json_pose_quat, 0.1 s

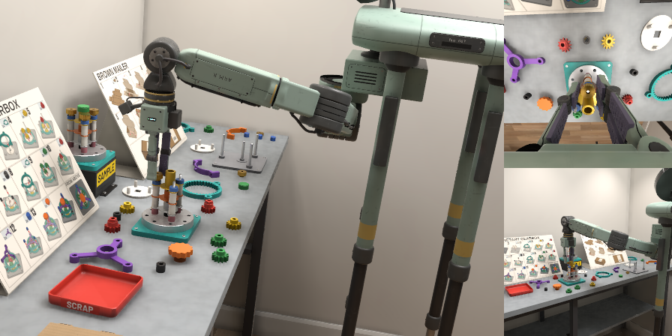R 569 459 131, 0 0 -100, 4 -100 0, 28. Base. Camera 110 1742 600, 18 -93 -31, -97 -22 10
{"arm": {"position": [0.569, 0.459, 0.131], "rotation": [0.001, -1.000, -0.021, 0.001], "gripper": 0.028}, "base": [0.000, 0.000, 0.000]}

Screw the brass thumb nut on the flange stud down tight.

{"arm": {"position": [0.570, 0.459, 0.131], "rotation": [0.001, -0.997, -0.083, 0.001]}}
